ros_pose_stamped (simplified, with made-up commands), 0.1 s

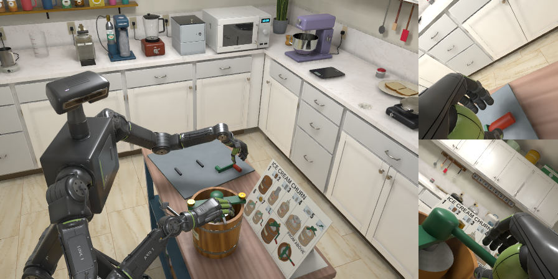R 523 -113 1039, 59 38 -71, 59 39 70, 35, tips 15 22 125, 21 71 125, 4 71 126, -13 72 122, -27 74 109. L 615 438 881, 0 1 -100, -81 -58 0, 38, tips 15 -20 124, 21 -73 125, 4 -74 125, -12 -73 121, -28 -76 109. Base. Camera 489 -1047 1946, -1 84 -54, 100 3 1
right_pose: {position: {x: 0.5234, y: -0.1135, z: 1.0391}, orientation: {x: 0.439, y: 0.814, z: 0.334, w: 0.182}}
right_gripper: {position: 0.0346}
right_thumb: {thumb_x: 0.0147, thumb_y: 0.0218, thumb_z: 0.1245}
right_index: {index_x: 0.0210, index_y: 0.0714, index_z: 0.1254}
right_middle: {middle_x: 0.0040, middle_y: 0.0714, middle_z: 0.1257}
right_ring: {ring_x: -0.0125, ring_y: 0.0719, ring_z: 0.1218}
right_little: {little_x: -0.0272, little_y: 0.0737, little_z: 0.1093}
left_pose: {position: {x: 0.6145, y: 0.4379, z: 0.8814}, orientation: {x: -0.889, y: 0.457, z: 0.002, w: 0.003}}
left_gripper: {position: 0.0383}
left_thumb: {thumb_x: 0.0154, thumb_y: -0.0202, thumb_z: 0.1242}
left_index: {index_x: 0.0211, index_y: -0.0732, index_z: 0.1254}
left_middle: {middle_x: 0.0039, middle_y: -0.0737, middle_z: 0.1250}
left_ring: {ring_x: -0.0123, ring_y: -0.0734, ring_z: 0.1213}
left_little: {little_x: -0.0276, little_y: -0.0759, little_z: 0.1091}
base: {forward: 0.0000, left: 0.0000, turn_left: 0.000}

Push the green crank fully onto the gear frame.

right_gripper: {position: 0.0344}
right_thumb: {thumb_x: 0.0147, thumb_y: 0.0216, thumb_z: 0.1245}
right_index: {index_x: 0.0211, index_y: 0.0717, index_z: 0.1254}
right_middle: {middle_x: 0.0041, middle_y: 0.0715, middle_z: 0.1257}
right_ring: {ring_x: -0.0125, ring_y: 0.0722, ring_z: 0.1219}
right_little: {little_x: -0.0271, little_y: 0.0739, little_z: 0.1093}
left_pose: {position: {x: 0.6148, y: 0.4396, z: 0.8668}, orientation: {x: -0.891, y: 0.454, z: 0.000, w: 0.001}}
left_gripper: {position: 0.0386}
left_thumb: {thumb_x: 0.0159, thumb_y: -0.0203, thumb_z: 0.1245}
left_index: {index_x: 0.0205, index_y: -0.0739, index_z: 0.1254}
left_middle: {middle_x: 0.0037, middle_y: -0.0745, middle_z: 0.1250}
left_ring: {ring_x: -0.0122, ring_y: -0.0728, ring_z: 0.1213}
left_little: {little_x: -0.0276, little_y: -0.0761, little_z: 0.1091}
base: {forward: 0.0000, left: -0.0001, turn_left: 0.000}
